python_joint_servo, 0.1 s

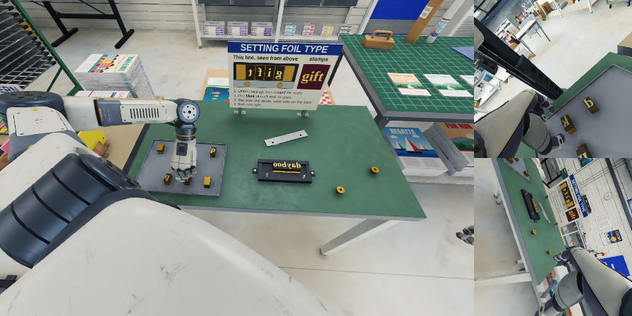R joints -5 55 15 124 74 -67 -47, 469 -340 209, 41 -12 -91, 48 87 10, 96, tips 15 -12 123, 21 106 124, 4 106 125, -13 107 122, -28 104 102. L joints 11 80 -35 109 100 -92 -130, 288 407 72, 4 0 -100, 88 47 4, 29, tips 15 -17 124, 15 -77 125, 7 -44 74, -10 -40 66, -22 -39 59. Torso joints 797. Base. Head 37 54. Camera 109 44 649, 47 36 -81, 60 -80 0
right.servo_j([-0.095, 0.958, 0.263, 2.161, 1.300, -1.177, -0.817])
right.gripper.move(0.096)
right.move_thumb(0.015, -0.012, 0.123)
right.move_index(0.021, 0.106, 0.124)
right.move_middle(0.004, 0.106, 0.125)
right.move_ring(-0.013, 0.107, 0.122)
right.move_little(-0.028, 0.104, 0.102)
left.servo_j([0.192, 1.391, -0.613, 1.900, 1.745, -1.614, -2.276])
left.gripper.move(0.029)
left.move_thumb(0.015, -0.017, 0.124)
left.move_index(0.015, -0.077, 0.125)
left.move_middle(0.007, -0.044, 0.074)
left.move_ring(-0.010, -0.040, 0.066)
left.move_little(-0.022, -0.039, 0.059)
torso.move(0.797)
base.move(0.000, 0.000, 0.000)
head.move(0.646, 0.938)

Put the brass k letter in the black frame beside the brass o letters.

right.servo_j([-0.096, 0.958, 0.265, 2.161, 1.301, -1.177, -0.818])
left.servo_j([0.190, 1.362, -0.628, 1.858, 1.732, -1.640, -2.292])
left.gripper.move(0.028)
left.move_thumb(0.015, -0.016, 0.124)
left.move_ring(-0.010, -0.041, 0.065)
left.move_little(-0.022, -0.039, 0.060)
head.move(0.648, 0.935)
